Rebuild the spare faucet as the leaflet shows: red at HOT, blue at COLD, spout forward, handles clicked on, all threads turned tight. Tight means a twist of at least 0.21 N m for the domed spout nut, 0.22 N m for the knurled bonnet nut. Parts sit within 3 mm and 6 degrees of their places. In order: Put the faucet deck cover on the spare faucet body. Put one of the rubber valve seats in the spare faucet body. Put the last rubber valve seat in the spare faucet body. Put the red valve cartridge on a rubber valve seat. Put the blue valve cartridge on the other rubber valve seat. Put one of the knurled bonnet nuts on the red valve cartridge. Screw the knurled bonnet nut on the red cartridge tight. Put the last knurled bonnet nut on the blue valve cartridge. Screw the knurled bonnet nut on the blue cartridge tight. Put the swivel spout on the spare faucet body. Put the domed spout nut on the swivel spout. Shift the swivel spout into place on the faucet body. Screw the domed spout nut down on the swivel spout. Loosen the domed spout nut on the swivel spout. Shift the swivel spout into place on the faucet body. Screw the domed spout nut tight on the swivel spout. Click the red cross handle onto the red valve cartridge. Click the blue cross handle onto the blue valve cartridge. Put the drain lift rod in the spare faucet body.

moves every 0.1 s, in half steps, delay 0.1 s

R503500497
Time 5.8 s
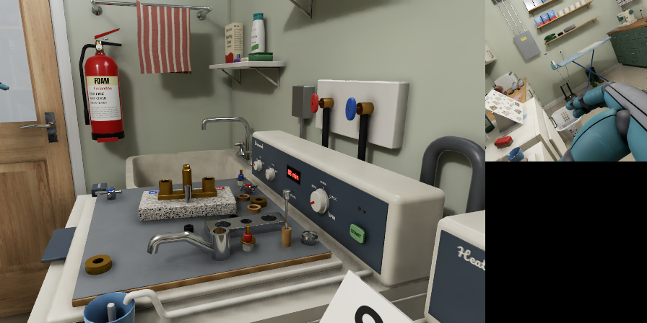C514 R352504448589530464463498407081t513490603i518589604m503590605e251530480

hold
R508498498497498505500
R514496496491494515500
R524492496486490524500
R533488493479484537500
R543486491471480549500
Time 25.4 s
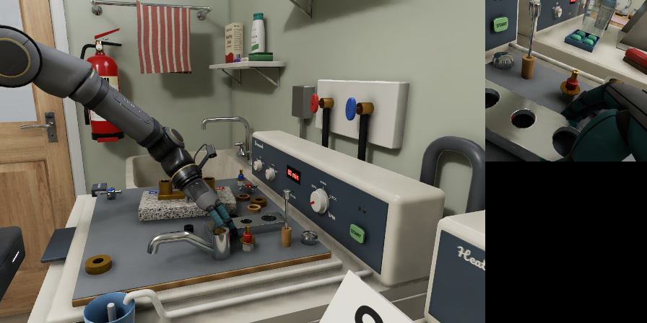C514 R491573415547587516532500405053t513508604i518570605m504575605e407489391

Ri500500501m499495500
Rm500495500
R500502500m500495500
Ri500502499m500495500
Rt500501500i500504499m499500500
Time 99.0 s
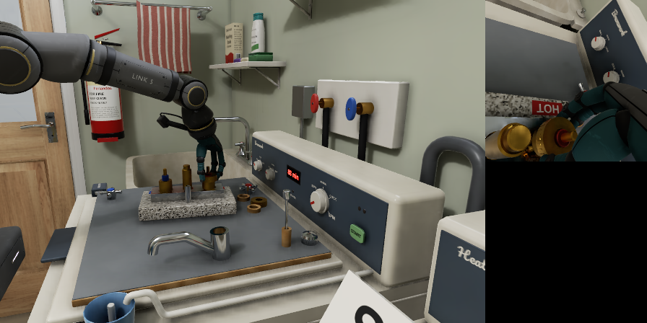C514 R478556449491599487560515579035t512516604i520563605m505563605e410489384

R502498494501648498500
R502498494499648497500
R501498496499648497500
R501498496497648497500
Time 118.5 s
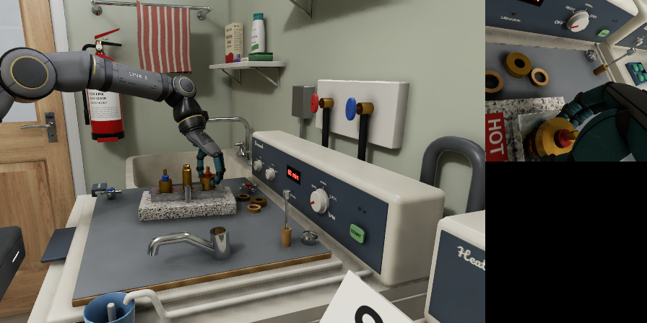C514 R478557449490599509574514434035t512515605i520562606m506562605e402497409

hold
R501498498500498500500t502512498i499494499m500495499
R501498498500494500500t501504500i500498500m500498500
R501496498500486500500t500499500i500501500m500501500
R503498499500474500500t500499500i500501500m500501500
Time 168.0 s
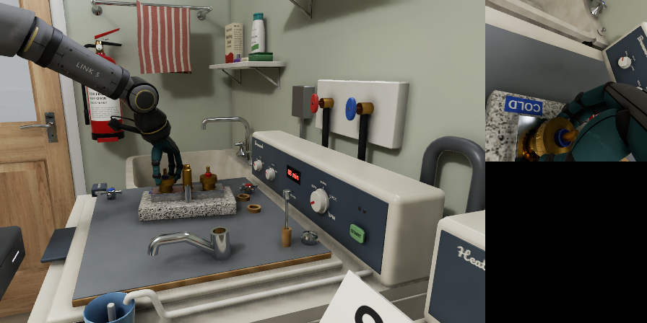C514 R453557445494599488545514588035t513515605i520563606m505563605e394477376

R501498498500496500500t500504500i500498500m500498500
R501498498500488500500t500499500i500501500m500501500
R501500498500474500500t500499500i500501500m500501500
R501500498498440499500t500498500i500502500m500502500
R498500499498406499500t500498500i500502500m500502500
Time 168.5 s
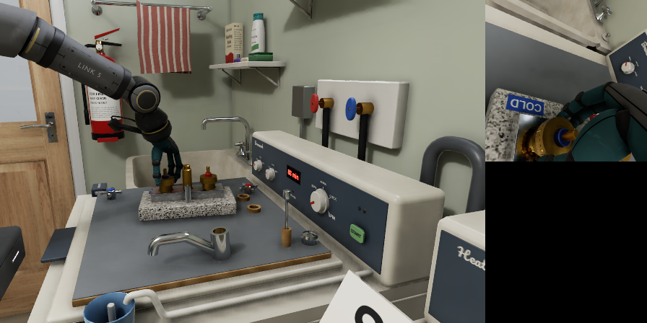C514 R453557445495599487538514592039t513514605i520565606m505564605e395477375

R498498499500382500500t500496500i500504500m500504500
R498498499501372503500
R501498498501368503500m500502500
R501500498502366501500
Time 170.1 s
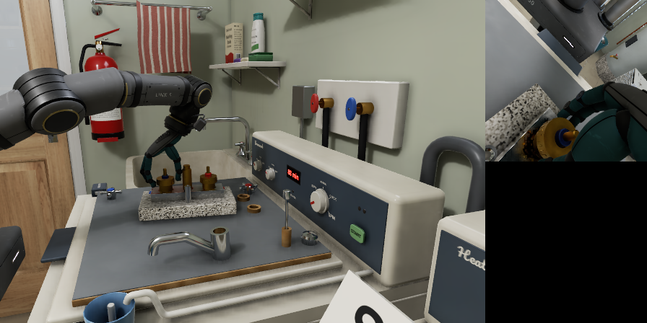C514 R453557444513599504405514474045t513511605i520569606m505568605e420507393

R501500498500502500500t500502500i500497500m500497500
R501500498500504500500t500505500i500495500m500495500
R501500498500506500500
R501498498500508500500t500505500i500494500m500495500
R500498500500514500500t500500499i500498500m500499500
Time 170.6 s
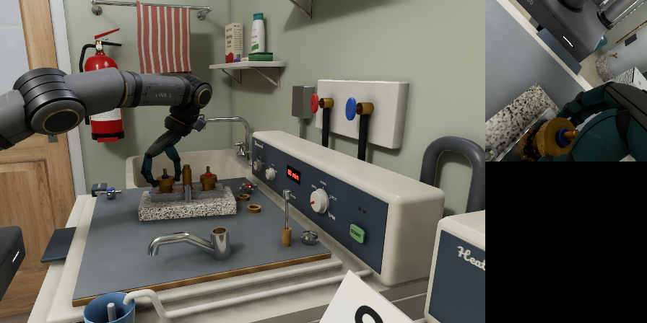C514 R453557444513599503404514475039t513514605i520565606m505565605e420507393

R500498500500526500500t500506499i499496499m500497499
R502500501500558500500t501512498i499494498m500495498
R502500501500592500500t501516497i499492498m500492498
R502498501500616500500
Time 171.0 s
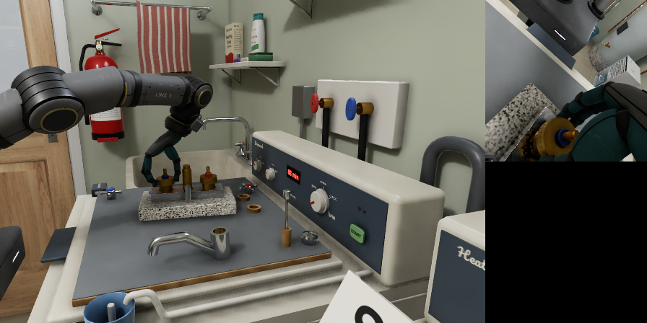C514 R453557444514599501402514488037t513515604i520564605m505564605e420506391

R502498501502628501500i499491499m500492498
R502498501502634501500e472436419
R502498501502636501500
R502498501502636501500
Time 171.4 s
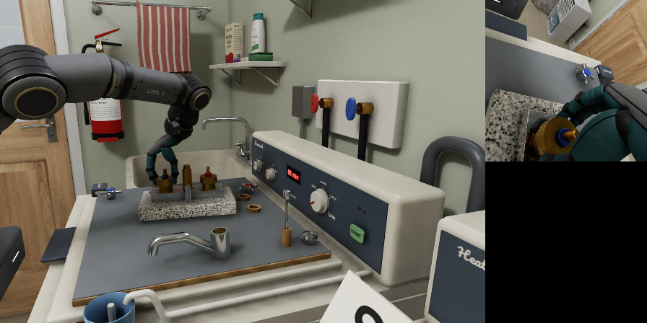C514 R453557445512599493415514550035t513516604i521563605m505564605e419498380

R504498499502634501500
R504500499500634500500
R505500498500634500500
R505500498501636498500
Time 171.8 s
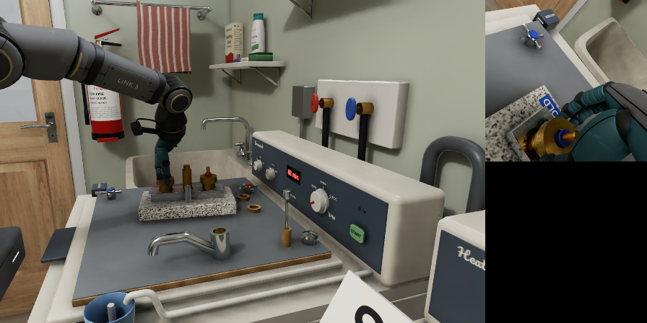C514 R453557445504599486470514594035t513515604i521563605m505563605e409487372

R505498498501628498500
R505498498503594499500
R503498497503554499500
R503498497
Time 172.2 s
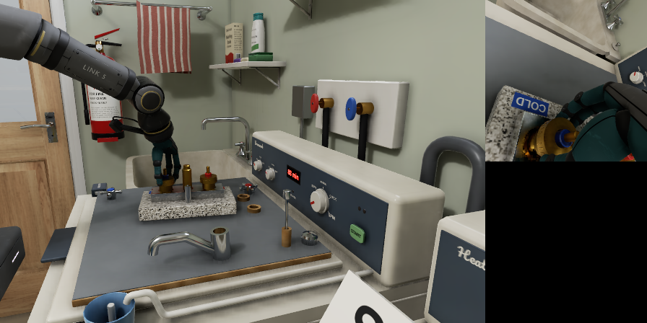C514 R453557445495599486537515592035t512515604i521563605m505563605e396478375

Rt503515497
hold
hold
R503498499500498500500t501511498i499494499m500495499
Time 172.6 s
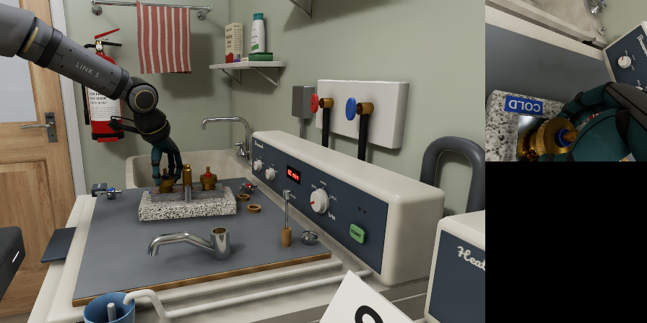C514 R453557445494599488546514588035t514515604i521563606m505563605e394477376

R501498498500494500500t500504500i500498500m500498500
R501498498500486500500t499500500i500501500m500501500
R501500498500474500500t499499500i500501500m500501500
R501500498499442502500t499498500i500502500m500502500
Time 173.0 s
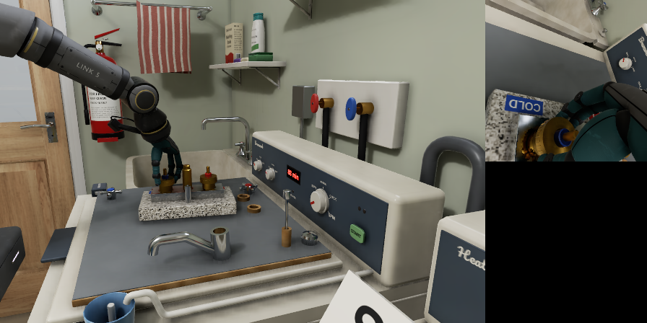C514 R453557445494599488543514589037t514514605i521564606m505564605e394477376

R498500499499408502500t499498500i500502500m500502500
R498500499500382500500t500496500i500504500m500504500
R498498499502370501500i500503500
R499498497502366501500t500498500m500502500
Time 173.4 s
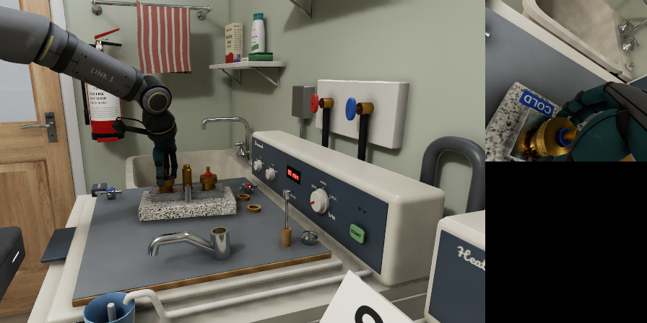C514 R453557445500599485504515599043t513512605i521567606m505567605e402481373

R501498498502366501500i499501500
R499500497502366501500
R499500496500366500500i499500500
R499500496499366502500
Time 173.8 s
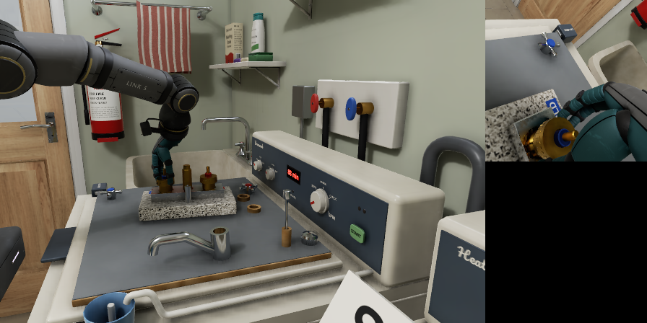C514 R453557445509599489437514576047t513510605i520569606m505569605e415493375

R499500496497366501500
R499500496497366501500
R499500497498372499500
R499500497500406500500
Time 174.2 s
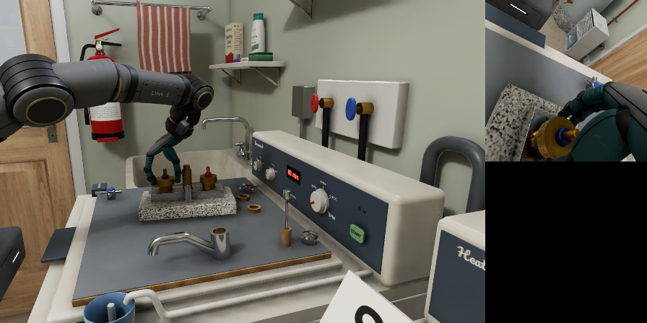C514 R453557444514599498402514514047t513510605i520569606m505569605e421504386

R498498499500446500500
Rt499499500
R501498498498492499500
Rt499499500
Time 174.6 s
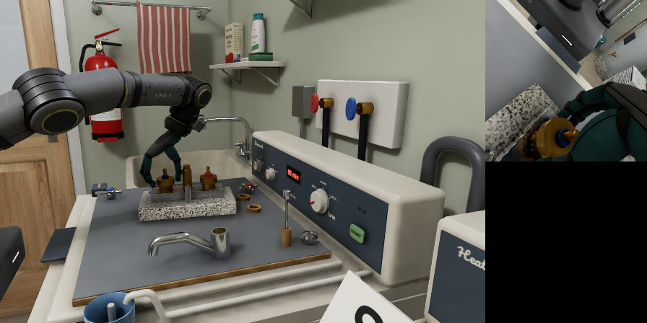C514 R453557444513599504404514475046t513511605i520569606m505569605e420507393

hold
Rt499502500i500497500m500497500
R500500500500502500500t500505500i500495500m500495500
R500500500500504500500m500495500
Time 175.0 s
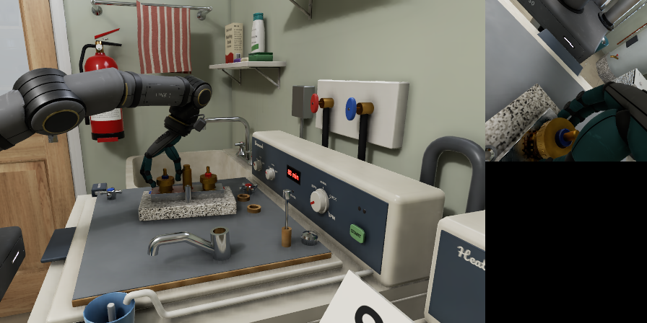C514 R453557444514599504405514473044t512511605i520567606m505567605e420507393

R500500500500506500500t500505500i500495500m500495500
R501500498500508500500t500499500i500494500m500500499
R501498498500514500500t500503499i500498499m500498499
R503498499500526500500t501510498i500496499m500496499
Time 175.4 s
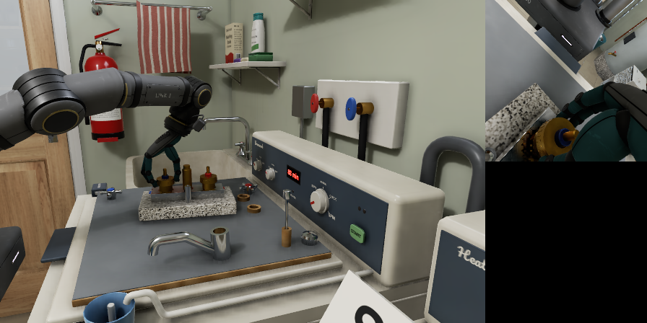C514 R453557444514599503404514477039t512513605i520563606m505565605e420507393

R503498499500558500500t501512498i499496499m500495499
R502498501500592500500i499495499m500495499
R500498500500616500500i499494499m500494499
R502498501502628501500t501511498i499493499m500493499e487444419
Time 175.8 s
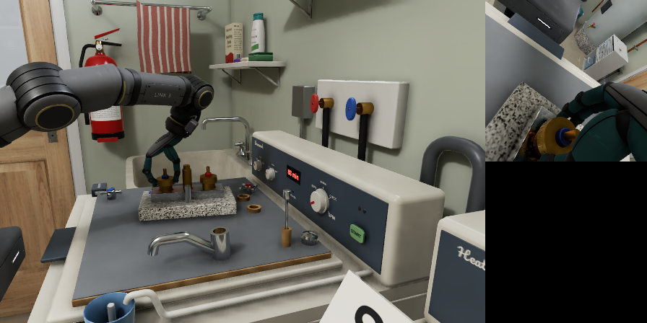C514 R453557444514599498401514509036t513516604i520564605m505564605e421505389

R502498501502634501500t501513498i499492499m500492499
R502498501502636501500t501514497m500492498
R502498501502636501500
R504500499502634501500
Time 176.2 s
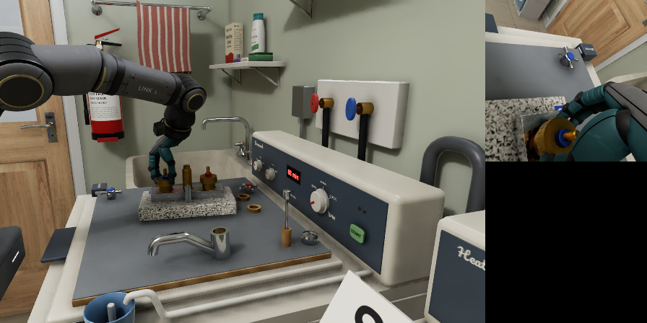C514 R453557445510599489432514572035t513516604i521563605m506564605e417496377

R504500499500634500500
R505500498500634500500
R505500498501636498500
R505498498501628498500
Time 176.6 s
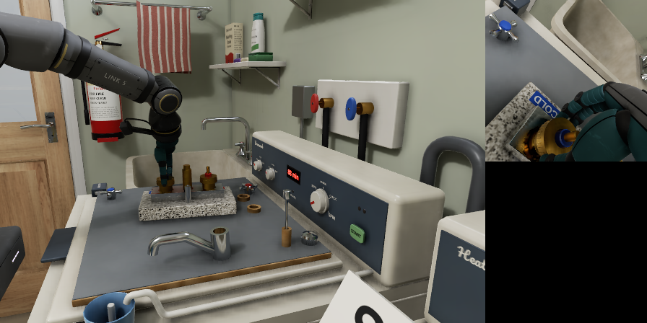C514 R453557445500599485497515599035t513516604i521563605m506563605e406484372

R505498498503594499500t502510498i499495499m499495499
R503498497503554499500t502511498i499494499
R503498497t502510498i499495499
hold
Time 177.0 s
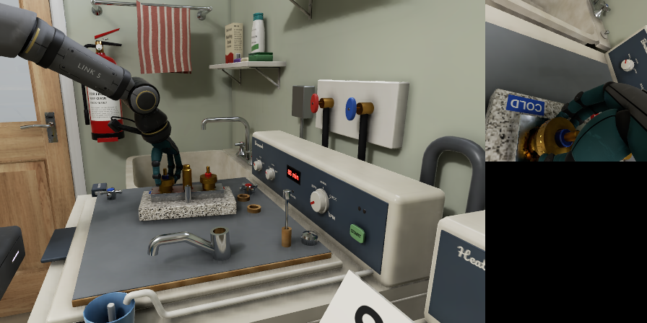C514 R453557445494599488544514589036t514515604i521563605m505563605e395477376

Rt500511498i499494499
Rt500513498i499493499m500494499
Rt500510498i499495499m500495499
R503498499500498500500t500503500i500498500m500498500
R503498499500494500500t500499500i500501500m500501500
R503498499500486500500t500499500i500502500m500502500
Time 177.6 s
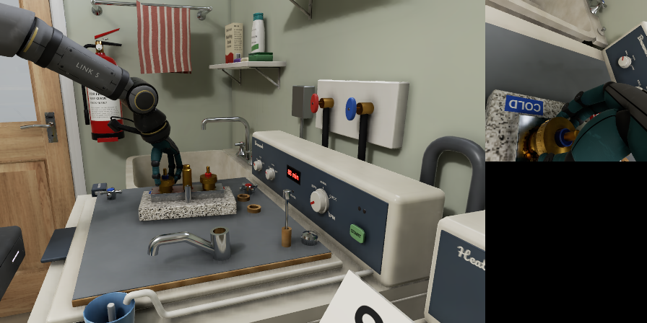C514 R453557445494599488546513588036t514515604i521563605m505563605e394477376

R501500498499474502500t500498500i500502500m500502500
R498500499499442502500t500498500i500502500m500503500
R498500499499408502500t500497500i500503500m500503500
R498500499500382500500i500503500
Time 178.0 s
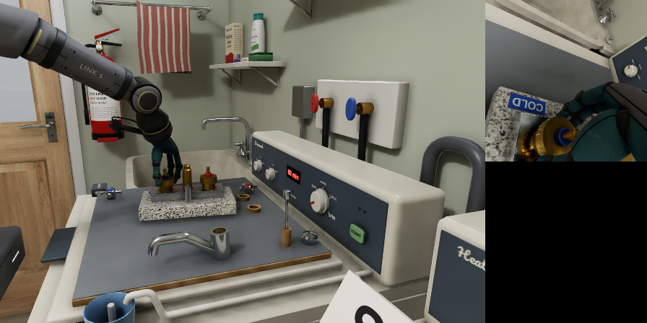C514 R453557444495599487533514593041t514513604i521566605m505566605e397478375

R501498498502370501500t499498500
R501498498502366501500i499501500
R499498497502366501500
R499500497502366501500t499500500m500501500
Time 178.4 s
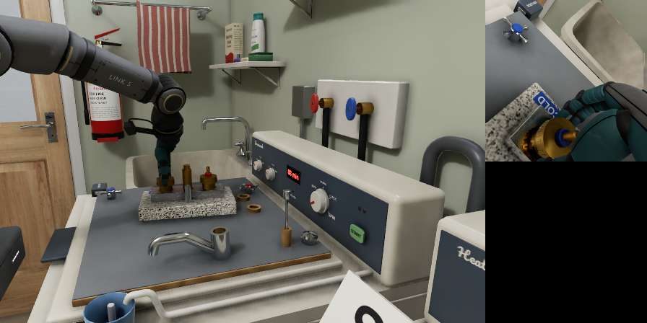C514 R453557445505599486469515594046t514510604i521568605m505568605e410487373

R499500496500366500500
R499500496500366500500
R499500496499366502500
R499500496497366501500
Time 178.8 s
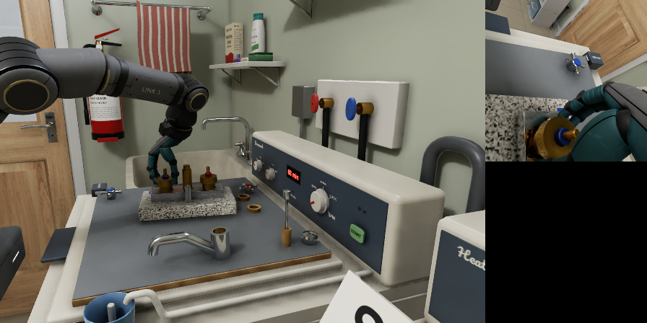C514 R453557444513599494414514549046t513510604i520569605m505569605e419499380

R499500497497372501500
R499500497498406499500
hold
hold
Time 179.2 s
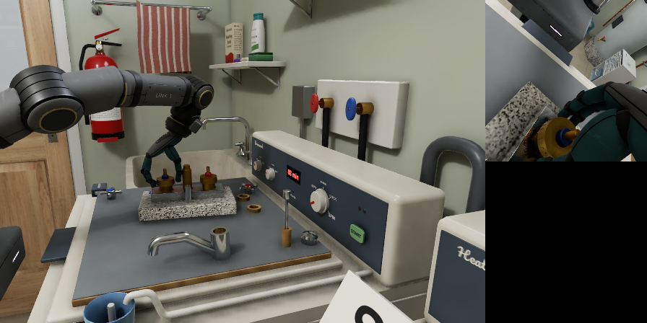C514 R453557444514599503402514483045t514511604i520569605m505569605e421507391

R501498498500492500500t499498500
hold
Rt499497500
hold
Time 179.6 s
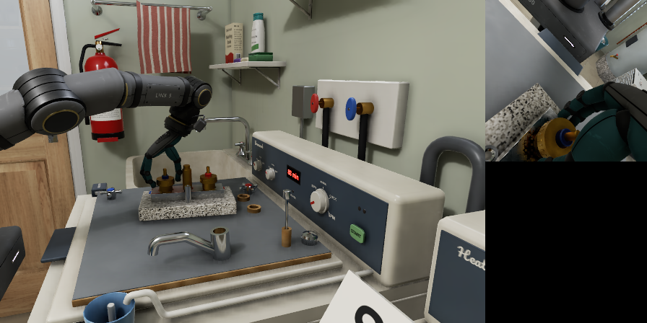C514 R453557444513599504405514473045t513511604i520569605m505569605e420507393

R500500500t499502500i500497500m500497500
R500500500500502500500t500505500i500495500m500495500
R500500500500504500500i500495500
R501500498500506500500t500505500i500495500m500495500
R501498498500508500500t500504500i500499500m500495500
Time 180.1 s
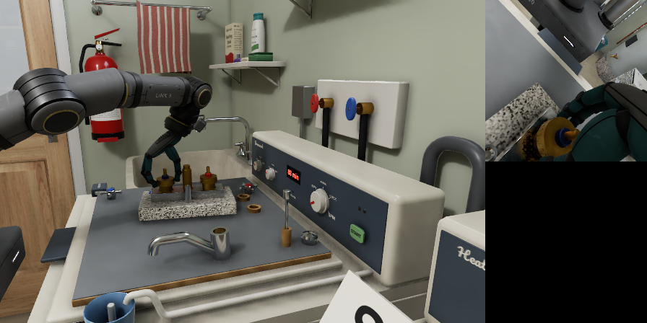C514 R453557445513599504404514474039t512514605i520565605m505565605e420507393

R501498498500514500500t501510498i499495499m500495499
R501498498500528500500t502522495i499489498m500491497
R502500501500564500500t503526492i499486497m500488496
R502498501500602500500e502468437
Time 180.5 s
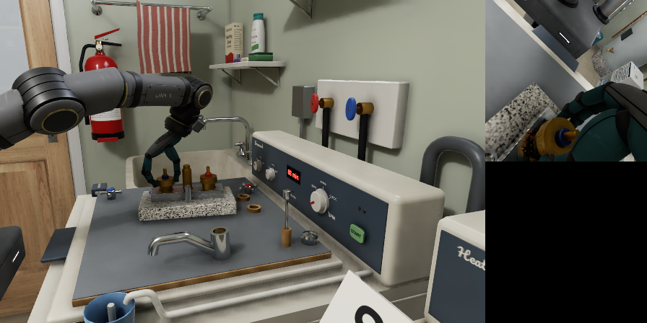C514 R453557444514599503403514481035t512516604i520563605m505563605e420507392

R502498501500632500500t503526492i498485497m500486496
R502498501500646500500t503527491
R502498501500652500500t504530490i497483496m500484495
R502498501502652501500
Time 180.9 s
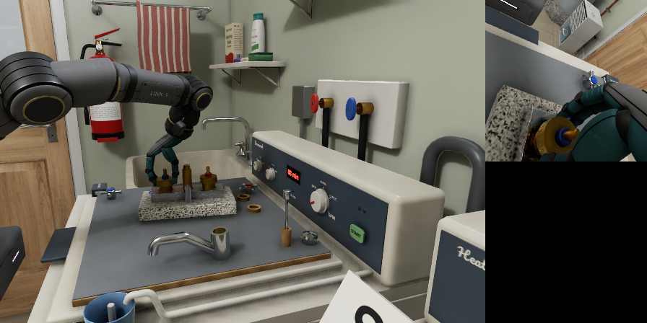C514 R453557445513599494410514540034t512517604i521563605m505563605e420500381

R504498501502642501500
R504498499502628501500
R504500499500614500500t511531490
R503498497501602498500t514530490m498485495
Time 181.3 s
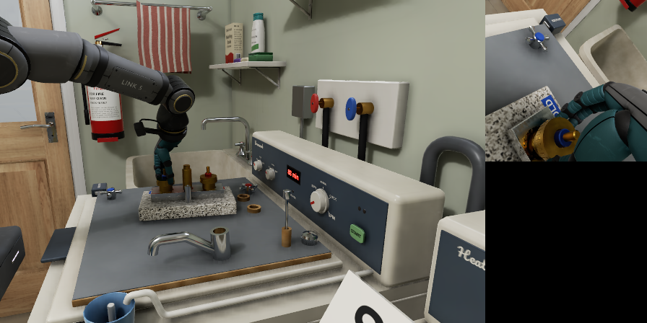C514 R453557445505599487464514592032t505517604i521562605m506562605e411488372

R501498496501592498500t517530490
R498498495501584498500
R491498495500578500500t519527490i497482495m500490496
R489498496500570500500
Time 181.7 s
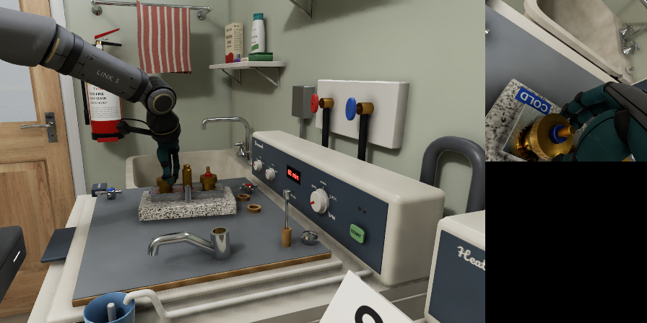C514 R455557445498599487515513598024t503523603i521562605m505556603e402480373

R485498501500550500500t511525491i498480495m500490497
hold
hold
R482498504497502501500t513521492i498479494m500490496
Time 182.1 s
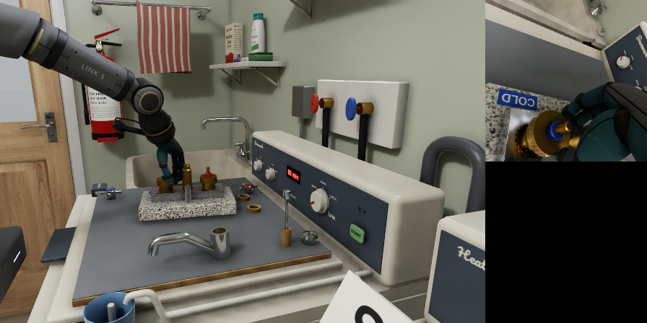C514 R456557444494599489545513588013t501531601i520561605m505552603e395477375

hold
R482498504
hold
Rt514517493
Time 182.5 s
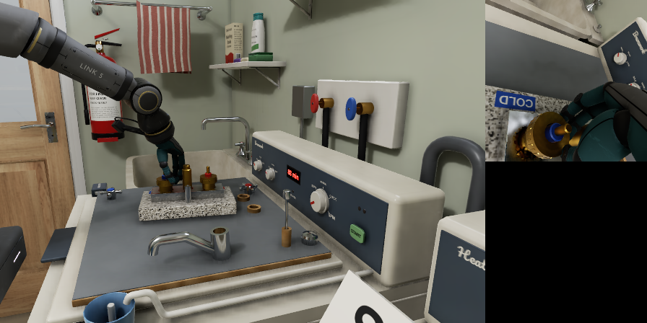C514 R456557444494599489548513587009t500535600i520560605m505552603e395477376

Rt512508498i499487497m500496498
Rt508491503i500499499m500508501
Rt511478505i500507500m501516502
Rt512476504i500508499m501517501
Rt515479503i500507500
Rt513487500i500504500m500504500
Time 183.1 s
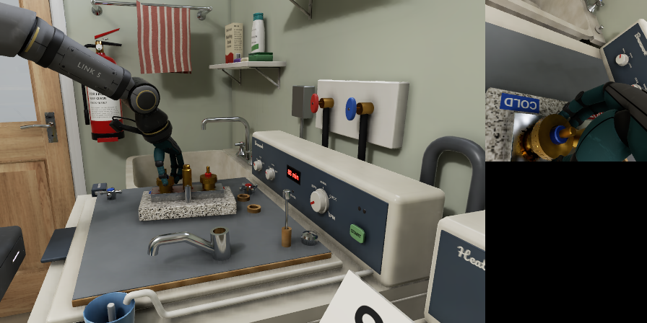C514 R453557444494599488547513587038t506516604i520566605m505565605e394477376

Rt504497500i500501500
Rt499503500i500499500
R501498498m500499500
hold
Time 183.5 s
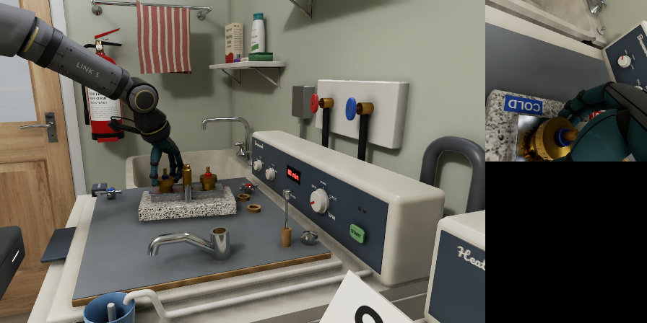C514 R453557445494599488546514588050t515507604i520569605m506569605e394477376

R501496498
R501494498
R500484500
R501472498
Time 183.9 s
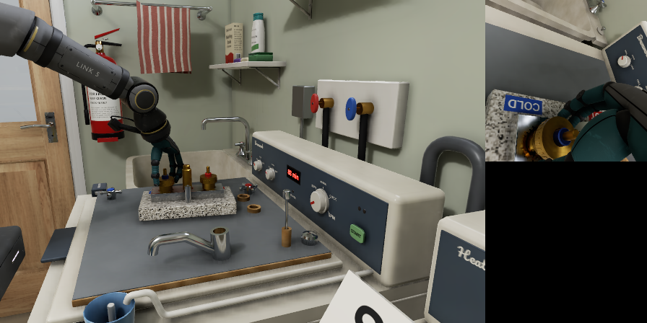C514 R453557444494599488546514588047t513509605i520569605m506569605e394477376

R503452497500502500500
R505438491502506501500
R515424478503514499500
R526418458503518497500
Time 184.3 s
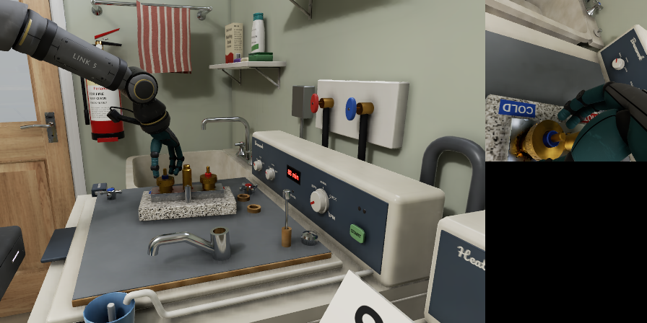C514 R453551444494599488547514587047t513510605i520569605m506569605e392475375

R541426434505524498500
R558442412506526496500
R568466397506528496500
R573484388506528496500
